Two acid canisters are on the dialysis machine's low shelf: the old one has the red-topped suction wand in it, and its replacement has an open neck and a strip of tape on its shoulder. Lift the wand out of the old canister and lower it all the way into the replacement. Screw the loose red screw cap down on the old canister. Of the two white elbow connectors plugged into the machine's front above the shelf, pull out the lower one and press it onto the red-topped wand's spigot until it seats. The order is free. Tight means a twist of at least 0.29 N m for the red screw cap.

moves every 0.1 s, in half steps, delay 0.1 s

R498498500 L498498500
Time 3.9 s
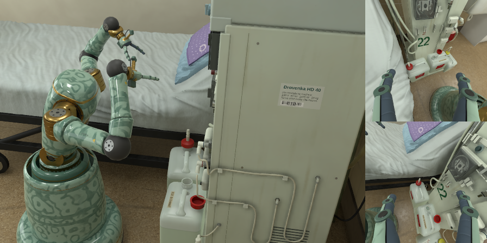C532 R472668593546556569589470465083t500451596i500549597e455691521 L456676668564563456448494415083t500550596i500451597e395698709

R496492499 L496492499e484484497
R494478499500500498500e494482499 L494480499e463458493
R494462499e488466498 L494462499500500498500e453434489
R496450499e488456500 L496450499e461422491
R498446498e489452502 L498446498e473422493
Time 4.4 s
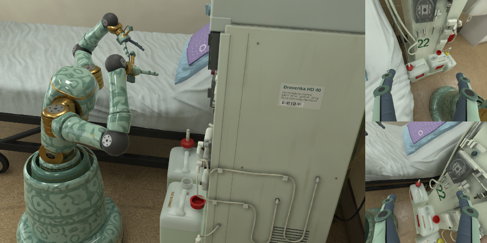C532 R471661593546555569589470465083t500450596i500549597e453683522 L455669668565562456448494415083t500550596i500451597e386686707

R498454498e489460502 L498454498e482434497
R498458498e489462502 L498458498e484440497
R498460500e489464502 L498460500e484440497
R500464498e490466500 L500462500e484438497
R500474498e488474498 L500472498e482442497
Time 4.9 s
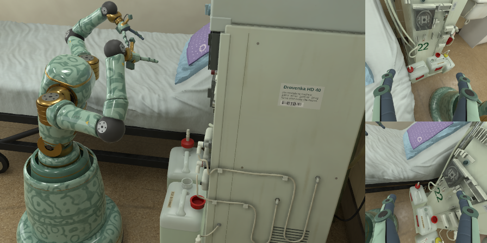C532 R471649593546555569589470465083t500450596i500549597e450672522 L456658668565562456448494415083t500550596i500451597e381670706

R502490498500500502500 L500486498e489464496
R500498498 L500496498e496486497
hold
L498496500500500500500
L496498499
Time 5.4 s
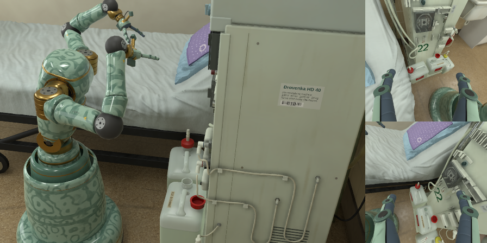C532 R472648593546556569589471465083t500450596i500549597e449671522 L456657668564562456448494415083t500550596i500451597e379665705

R498502498t500504500i500495500 L498502500t500496500i500506500
R505522495502506500500t500505500 L512516500503494505500t500488500i500512500
R512544492501512504500t500505500i500496500 L530534504504488509500t500488500i500512500
R519570487501518506500t500505501i500492502 L546552505504482511500t500490500i500511500
R526588483502524509500t500517502i500473501 L556566507506476513500t500493500i500511500
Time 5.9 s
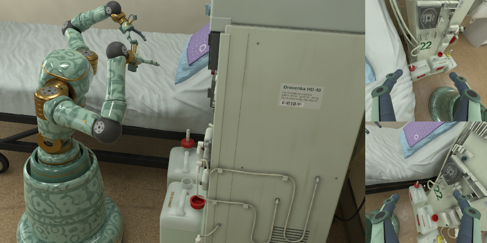C532 R474657592550557566587473458075t500457597i500543597e447677519 L462664669564567462455493411062t500537597i500464597e381662705

R528596481502526509500t500504501i500493501 L562574506508474514500t500495500i500511500
R528596483502526509500t500512500i500482499 L562578506508476514500t500495500i500510500
R526596483502524509500t500491498i500515498 L558580505506476511500t500495500i500504500
R528598483502524509500t500491498 L555582502506476509500t500493500i500503500
R528598483502526509500i500516498 L553584500504476509500t500500499i500507499e581508515
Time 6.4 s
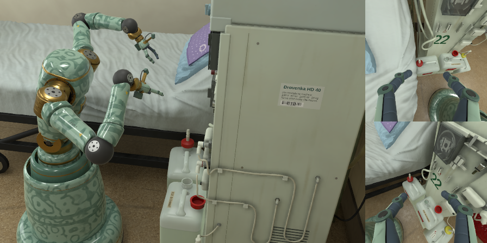C532 R483684587559560555576481438065t500461597i500536599e440693514 L479685671562576481477495403042t500528597i500475597e395654707

R528596483502526509500 L551586500505478507500t500486497i500527490e584534518
R528596483502526509500 L547588497505478505500t500497500i500503500e585548514
R528598483502526509500 L544588496505478505500t500498500i500493501e582562509
R528598483500524508500 L540590493504480503500t500503501
R528596483500524508500 L536592493504480503500
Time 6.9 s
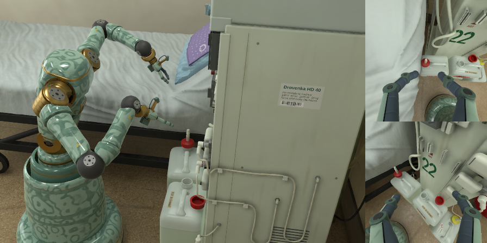C532 R491710582565564541561488422075t500457596i500543597e433707515 L491710670559581496497497400032t500523596i500480596e416667710

R530596483502526509500 L532592492504482501500
R530596483502526509500e484538517 L531594490504482501500
R528596483502526509500e486534520 L525596486504482501500
R528598483502526509500e489536524 L521596484502484498500
R528598483502524509500 L518596483502486498500
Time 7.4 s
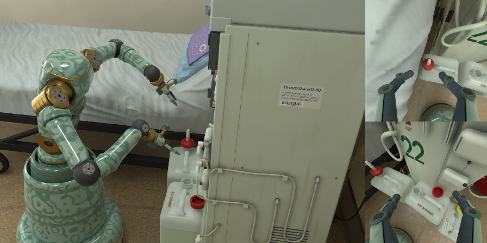C532 R499737578568569526541494409075t500457596i500543597e428717520 L499736668558581508513500401036t500524596i500477596e429689706

R530596483502524509500 L514598482500486498500
R530596483502526509500 L510596481500486498500
R528596483502526509500 L506590481500488498500
R528594483502524509500e508522544 L503572484500490498500e501570464
R527588485502522509500e514516545 L502548488500492498500e492558468
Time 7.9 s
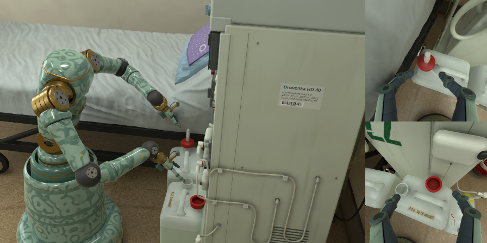C532 R507763573566574513520499402075t500457596i500543597e428726530 L502761663558580515524500403035t500524596i500477596e432708697

R521570488501518506500e514512541 L501524494
R514550490501514504500
R505524495
R500506498 L498496500
hold
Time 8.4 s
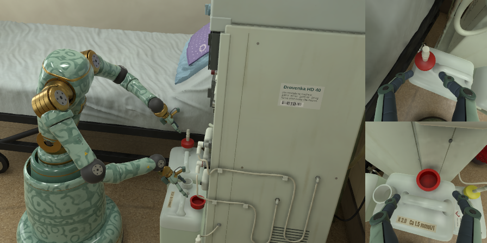C532 R511775571564576507510500400075t500457596i500543597e430728537 L502764662558580516526500404036t500524596i500477596e431712695

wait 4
R498496498 L498496500
hold
L498496500
hold
hold
L498498498e497512495
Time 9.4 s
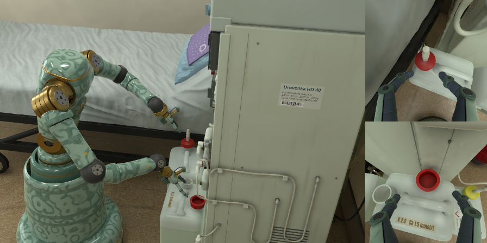C532 R511774571564576507510500400075t500457596i500543597e430728537 L502764662558580516526500403036t500524596i500477596e431712695

R498506502e476542540 L499508496e474556477
R498520502e456578583 L499520496e449610447
R496528499e456580604 L498524502e437634417
R499516496e470552602 L497516504e442624389
Re485522577 L497504506e462582399
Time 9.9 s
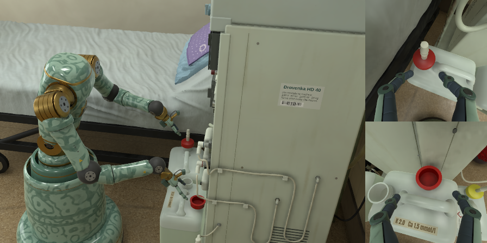C532 R511779571564576507510501401075t500457596i500543597e421743556 L502768662558580515526500403036t500524596i500477596e419737679

R497498495 Le484534446
hold
hold
hold
R510512500t500505501i500495501 L509506504t500497500i500504500
R522524500t500511501i500487502 L519516508500498500500t500492499i500512498
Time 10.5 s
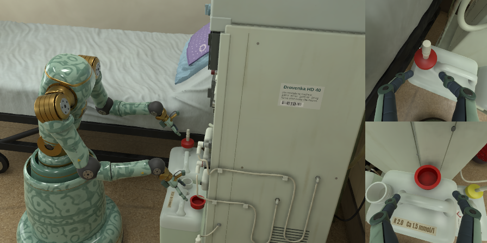C532 R511779571564576507510500400075t500457596i500543597e421743560 L502768662558580516526500403035t500523596i500477596e417741672

R530532502500502502500t500505501i500495501 L525522507t500497500i500504500
R534534502t500497499i500503499 L529524508500498498500i500499500
R535536500500500500500 L529526510t500502500i500496501
R533534500 L527526509
R526530501 L523522506t500501500
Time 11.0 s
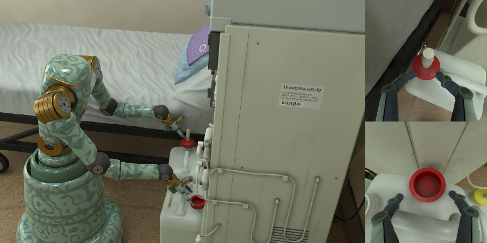C532 R520789571564577506509500400070t500459596i500540597e433736562 L510775665558580517527500404028t500520596i500481596e423741670

R520524500 L517516505
R510512500 L509506504
hold
hold
Rt500506500i500496500 L498498500500498500500t500495500i500505500
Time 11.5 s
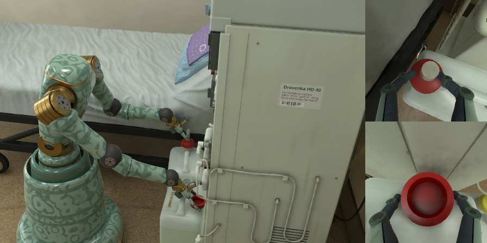C532 R524793571564577506509500400072t500459596i500541597e440731563 L513778666558580516527500404029t500521596i500480597e426741669

Rt500507500
Ri500496500 Lt500495500i500505500
Rt500502500i500496500 Lt500495500i500505500
Ri500496500 Lt500495500i500505500
Ri500496500 Lt500495500i500505500
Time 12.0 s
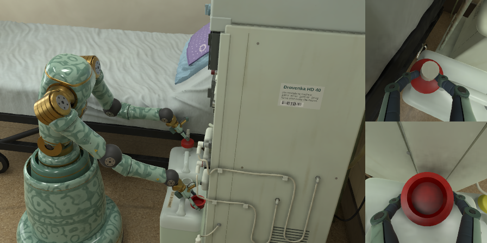C532 R524793571564577506509500400059t500465596i500535597e440731563 L513778666558580517528500404015t500513596i500487597e426741669

Rt500502500i500495500 Lt500495500i500505500
Rt500503500i500495500 Lt500498499i500504499
Rt500503500i500495500 Lt500492496i500512494
Rt500501500 Lt500487493i500520489
Rt500508500i500486499 Lt500485492i500521488
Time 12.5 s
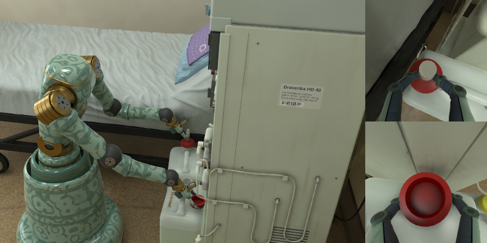C532 R524793571564577506509500400055t500466596i500532597e440731563 L513778666558580517528500404010t500511596i500490596e426741669

Rt500515499i500477496 Lt500485493i500521489
Rt500517498i500476495
Rt500519497i500475494
hold
Rt500518498i500474494
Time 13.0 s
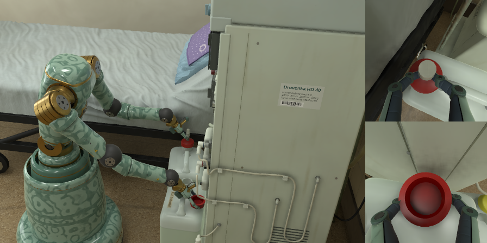C532 R524793571564577506509500400051t500468596i500530597e440731563 L513778666558580517528500404009t500510596i500490596e426741669

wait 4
R496496499
hold
hold
hold
R492472498 L498474498502500498500
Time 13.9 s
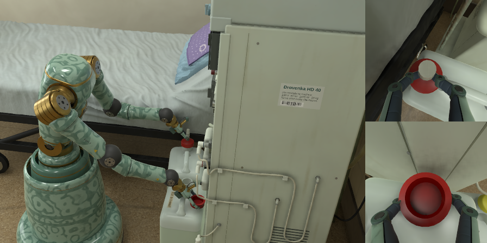C532 R524793571564577506509500400051t500468596i500530597e440731563 L513778666558580517528500404009t500510596i500490596e426741669

R486448499 L499448496
R476434497507502505500 L498428491504500499500
R472430497516504511500 L497414485506500499500e514490511
R469434494524504515500 L495404483508500500500e522486510
R467444494527504517500 L495398483508500500500e529486508
